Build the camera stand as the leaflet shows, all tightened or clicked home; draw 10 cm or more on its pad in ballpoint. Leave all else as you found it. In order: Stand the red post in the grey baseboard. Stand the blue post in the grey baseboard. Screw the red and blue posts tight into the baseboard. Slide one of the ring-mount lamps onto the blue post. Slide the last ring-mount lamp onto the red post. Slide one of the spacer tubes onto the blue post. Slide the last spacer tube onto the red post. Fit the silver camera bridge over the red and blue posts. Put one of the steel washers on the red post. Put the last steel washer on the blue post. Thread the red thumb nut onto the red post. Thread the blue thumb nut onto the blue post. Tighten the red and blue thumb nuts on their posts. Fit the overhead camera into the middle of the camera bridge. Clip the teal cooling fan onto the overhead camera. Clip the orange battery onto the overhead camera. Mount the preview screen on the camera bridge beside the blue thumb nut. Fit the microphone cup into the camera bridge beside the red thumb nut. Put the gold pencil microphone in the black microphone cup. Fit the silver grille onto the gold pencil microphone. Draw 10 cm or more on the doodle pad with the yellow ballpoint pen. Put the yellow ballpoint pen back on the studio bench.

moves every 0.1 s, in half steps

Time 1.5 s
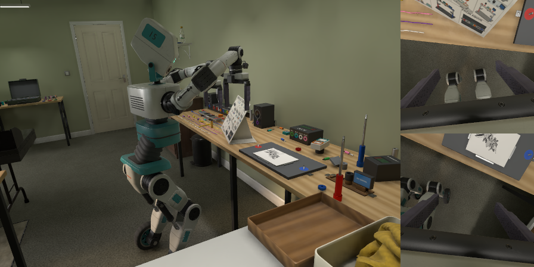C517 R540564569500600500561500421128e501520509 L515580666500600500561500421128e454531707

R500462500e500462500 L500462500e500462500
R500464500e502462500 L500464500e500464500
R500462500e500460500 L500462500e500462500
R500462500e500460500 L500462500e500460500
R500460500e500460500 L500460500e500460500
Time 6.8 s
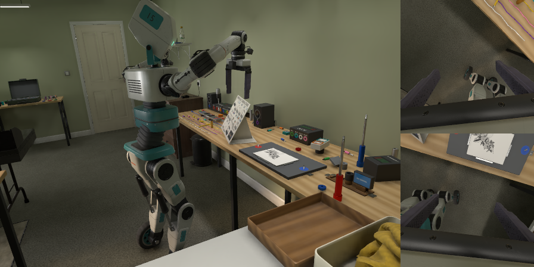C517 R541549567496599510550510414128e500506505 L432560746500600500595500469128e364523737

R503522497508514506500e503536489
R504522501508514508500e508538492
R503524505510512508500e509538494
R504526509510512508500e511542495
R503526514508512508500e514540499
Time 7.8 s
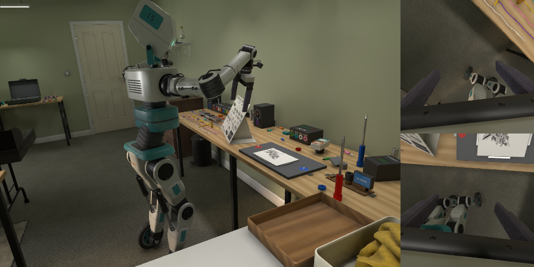C517 R543563575484595526529530409128e508527504 L432560746500600500595500469128e364523737

R504516534499504506500e531518519
R504514534499504504500e530516520
R504512534499504502500 Le498494499
R506508533496504501500
R505506530494504501500
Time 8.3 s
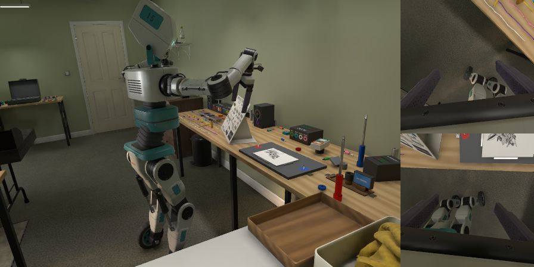C517 R544566584482595524524528407128e516529510 L432560746500600500595500469128e364523737

R509504527492504500500e531504527
R510500522491504498500e528500528
R509496518491506496500
R510496514488506495500
R513494509488506493500
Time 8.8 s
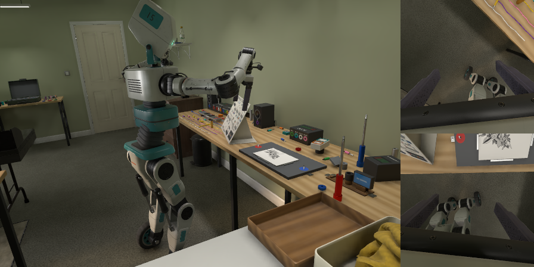C517 R547566590486598516520518404128e524530518 L432560746500600500595500469128e364522737

R514492507490508492500
R513490503490508492500
R514490499490508492500
R516490496490508492500
R513490495490508494500
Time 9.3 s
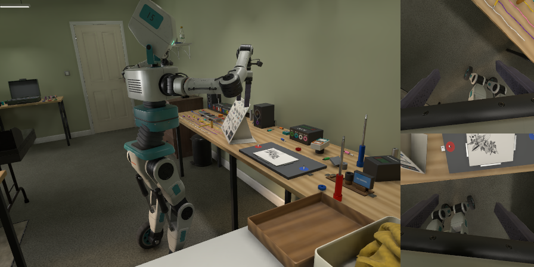C517 R551563590493599508514509401128e529530523 L432560746500600500595500469128e364522737

R513490493492508494500e469390483
R510492491492508494500e461376475
R514486482494512491500e456382472
R518486473494516491500e458402471
R519488467494518493500e461422475
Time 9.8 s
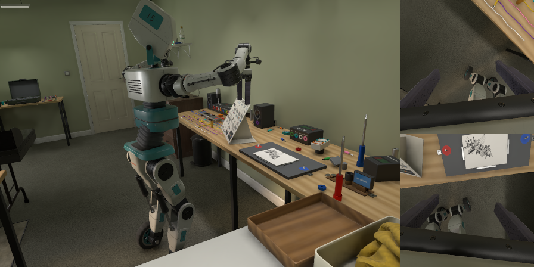C517 R553561590498600502512502401128e528519524 L432560746500600500595500469128e364523737

R516490471497516495500
R509494479497512497500
hold
hold
hold
hold
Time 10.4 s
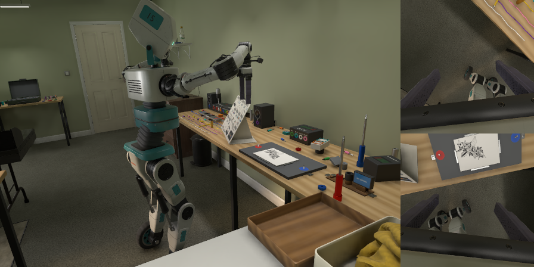C517 R554560587500600500505500400128e524512521 L432560746500600500595500469128e364523737

E502500
E517502
E546506
E580511
E609515
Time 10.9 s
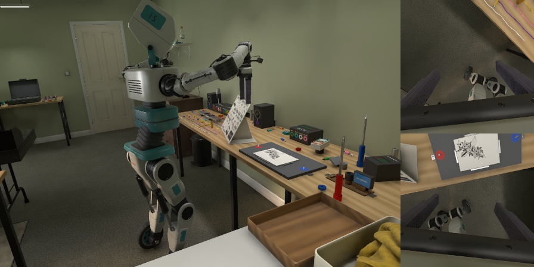C517 R554560587500600500505500400128e524512521 L432560746500600500595500469128e364523737

E627518
E630518
E618517
E591513
E555508
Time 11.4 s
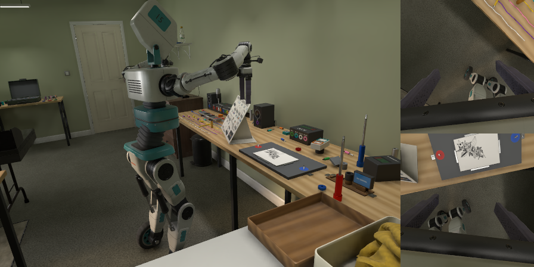C517 R554560587500600500505500400128e524512521 L432560746500600500595500469128e364523737

hold
hold
hold
hold
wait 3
B500500496
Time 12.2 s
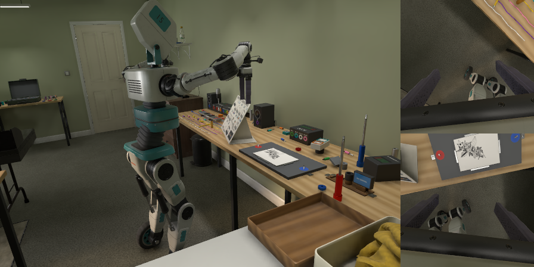C517 R554560587500600500505500400128e524512521 L432560746500600500595500469128e364523737

B499500490
B498500482
B496500475
B496500468
R499500497 L501500498 B495500461
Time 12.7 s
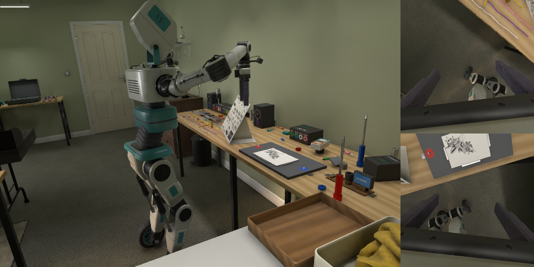C517 R550560574500600500496500400128e516512513 L443560743500600500592500460128e373523740

L503500499 B494500455
B494500449
B493501443
B492501438
L500500500 B492501433
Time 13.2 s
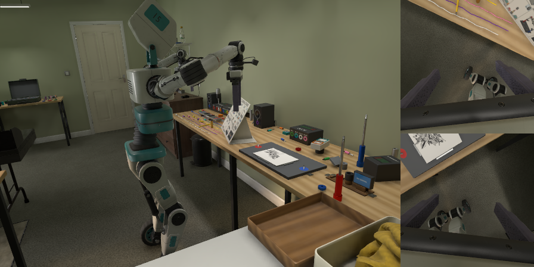C517 R536560545500600500475500403128e491513493 L468560733500600500581500442128e397523745

B492500429
R501500498 B491500426
B490501423
B490501420
L500500500 B490501419
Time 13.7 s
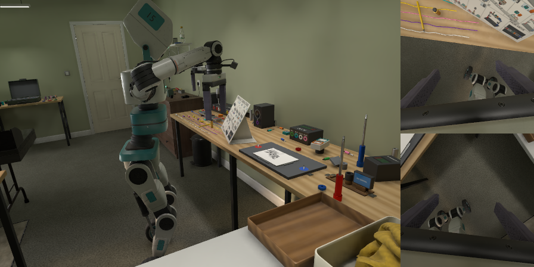C517 R507560511500600500448500415128e450513475 L497560711500600500561500421128e432523743

B490501418
B490501417
R498500500 B490500417
B490500419
B490501421
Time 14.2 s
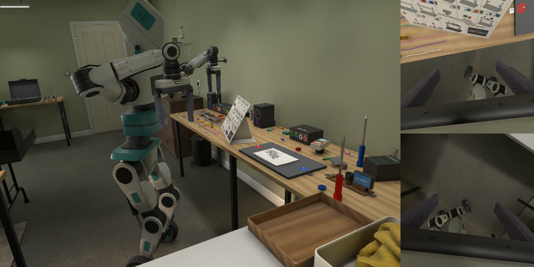C517 R472560488500600500426500433128e401513470 L518560682500600500536500407128e468523730

B490501423
B491501425
B491501429
B492500433
R501500502 B492500438
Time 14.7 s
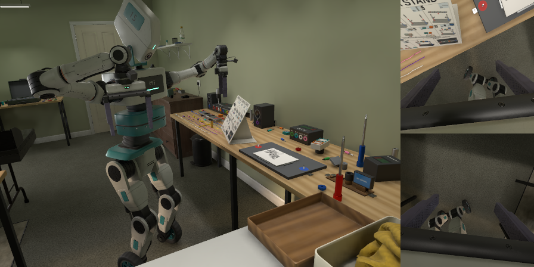C517 R428560475500600500409500458128e359513478 L531560647500600500506500400128e496523709

B493500443
L501500502 B494501448
B495500454
L501500502 B495500461
R502500499 B496500468
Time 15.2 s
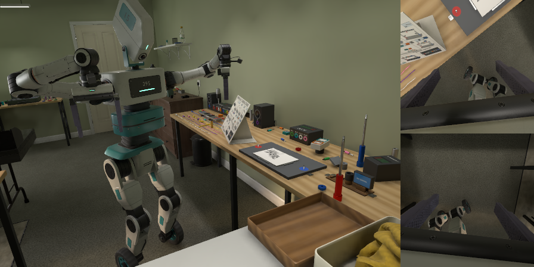C517 R401560474500600500403500475128e332513490 L533560625500600500488500401128e510523691

B497500475
B498500482
R501500501 L501500501 B498500489
R501500501 L500500503 B500500495
B505500499
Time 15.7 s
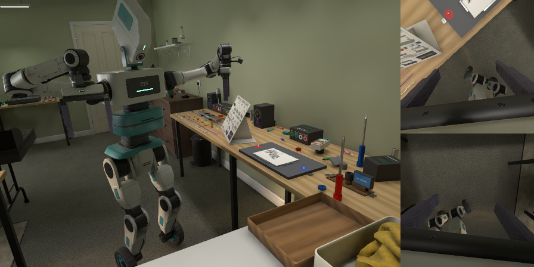C517 R394560475500600500402500480128e324512495 L533560619500600500483500401128e514523685

B513500501
B522500501
B531500500
B539500500
B547500500
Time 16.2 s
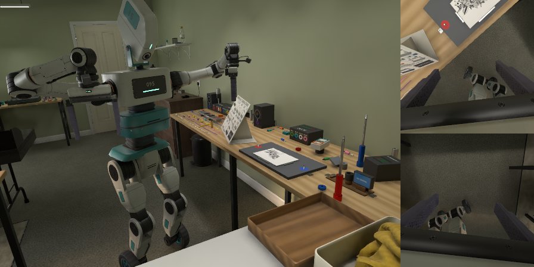C517 R404560466500600500402500480128e334512486 L542560610500600500483500401128e523523676

B553500500
B558500500
R501500499 B562500500
B565500500
B567500500
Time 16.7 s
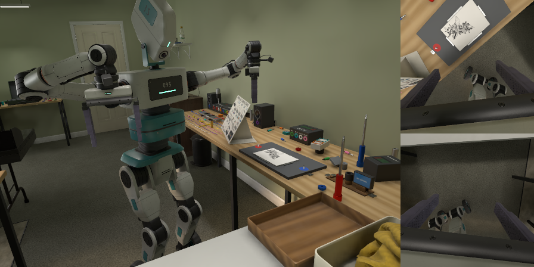C517 R428560443500600500402500480128e358512463 L566560588500600500483500401128e547523654

B569500500
B569500500
B568500500
B565500501
B562500501
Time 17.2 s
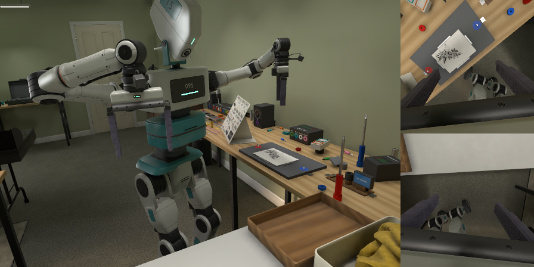C517 R455560417500600500402500480128e385512437 L593560562500600500484500401128e574523628

B557500500
B552500500
B545500500
B538500500
B530500500
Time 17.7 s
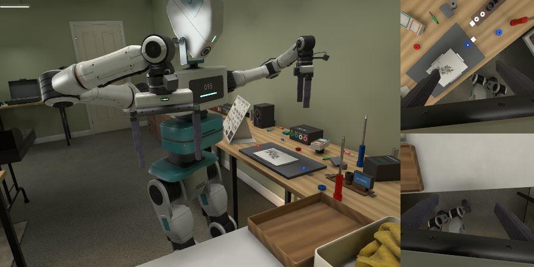C517 R475560398500600500402500480128e405512418 L613560543500600500484500401128e594523609

B522500500
B513500500
B506500501
B509500510
B521501524
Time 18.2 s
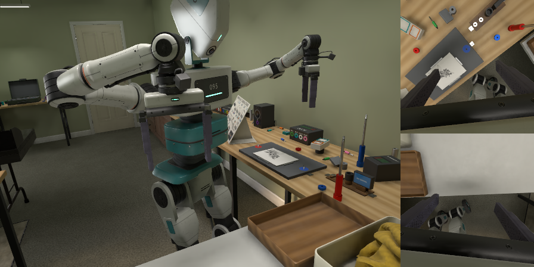C517 R483560393500600500403500477128e412512412 L618560540500600500486500401128e599523605

R506502497 B536502539
L506504497 B548502552
L503502500 B556502560
R503500500 L500500503 B559503564
R503500501500498500500 B559504564
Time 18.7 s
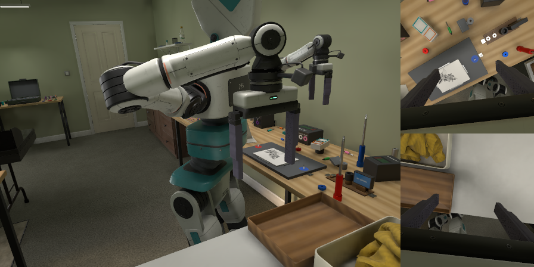C517 R536561379500600500410500457128e457512385 L636560552500600500507500400128e602523611

L501502502 B555503560
B547502551
B535502539
R494498501 B521501525
L498498501 B508500510
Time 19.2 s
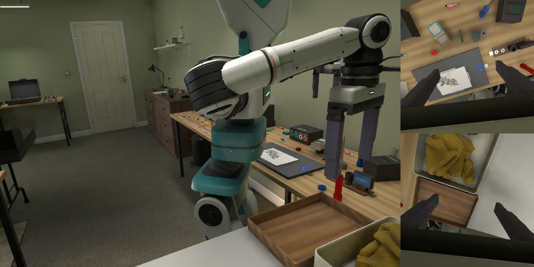C517 R574560376499600500418500443128e501512369 L647561563500600500522500402128e604523617

R494498500499502498500 L497498497
L497498497
hold
hold
hold
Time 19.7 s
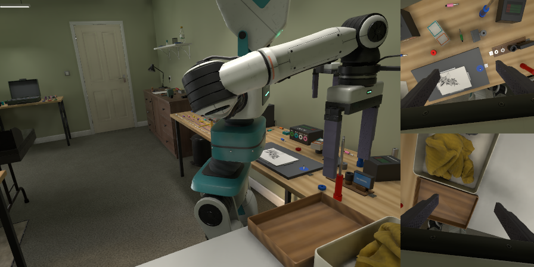C517 R573560376500600500417500444128e501512369 L647560562500600500522500402128e604523616

hold
L494502479500500500460
L489506455500500500460
L483510429500500500460
L480512411500500500460
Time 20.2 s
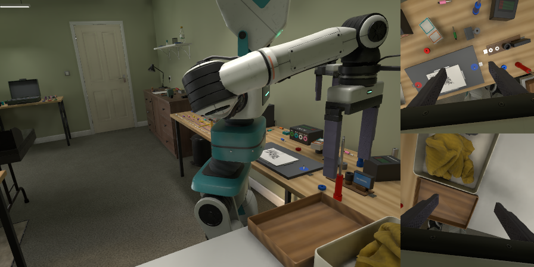C517 R573560376500600500417500444128e501512368 L644562551500600500522500402085e608521613

L476514400500500500460
L475514398500500500460e547478445
L474514396498500501479e546474437
L474514396
L475514398
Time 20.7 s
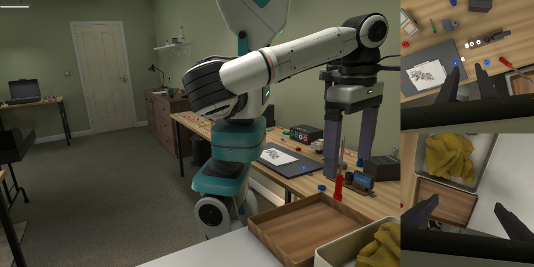C517 R573560376500600500417500444128e501512368 L637565525500600501522501402036e621516596

L477514397
L476514396
L474514396e530484407
L475512398e522484409
L476512400e517490407
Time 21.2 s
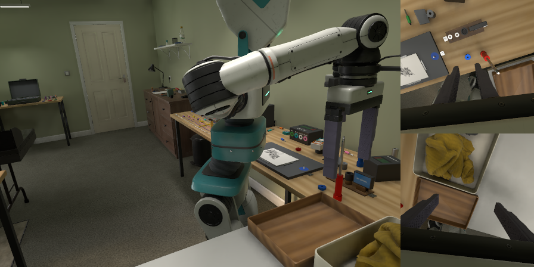C517 R573560376500600500417500444128e501512368 L630569494500600501522501402036e631512571

L476514402e512494405
L478514407497498499500
L482510428
L487506451
L495502476
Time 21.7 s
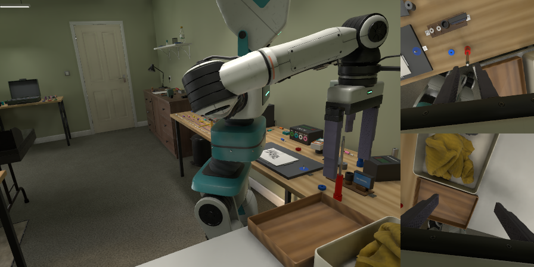C517 R573560376500600500417500444128e501512368 L625572475500600500523500403036e632511550

hold
L500500500500500500500
hold
hold
L503522503
L505544507
